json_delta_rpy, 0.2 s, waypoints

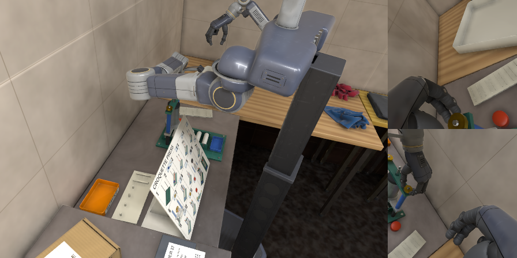R 423 -403 1238, 0 0 -100, 71 71 0, 42, tips 15 18 125, 24 76 125, 7 75 125, -10 41 66, -22 39 59. L 476 -153 1044, -1 1 -100, -58 82 1, 19, tips 23 -30 123, 23 -66 125, 6 -63 124, -10 -41 57, -21 -41 51. Base. Camera -120 824 1744, 34 -70 -63, -85 -51 10

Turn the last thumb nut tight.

{"right": {"position": {"x": -0.6, "y": -0.5, "z": -0.1}, "thumb": {"thumb_x": -0.1, "thumb_y": 0.1, "thumb_z": 0.0}, "index": {"index_x": 0.0, "index_y": 0.4, "index_z": 0.9}, "middle": {"middle_x": 0.0, "middle_y": 0.1, "middle_z": 0.0}, "ring": {"ring_x": 0.0, "ring_y": -0.3, "ring_z": -0.5}, "little": {"little_x": 0.2, "little_y": 0.0, "little_z": 0.1}}, "left": {"position": {"x": -0.4, "y": -0.6, "z": 0.2}, "rotation": {"roll": -0.6, "pitch": -0.3, "yaw": -7.5}, "grip": 0.03, "thumb": {"thumb_x": -9.1, "thumb_y": -29.0, "thumb_z": -13.0}, "index": {"index_x": -1.5, "index_y": 17.0, "index_z": -5.6}, "middle": {"middle_x": 0.0, "middle_y": 11.7, "middle_z": -5.0}, "ring": {"ring_x": -0.8, "ring_y": -0.7, "ring_z": -0.4}, "little": {"little_x": 0.5, "little_y": -0.1, "little_z": -0.5}}, "base": {"forward": -0.2, "left": 0.0, "turn_left": 0.0}}
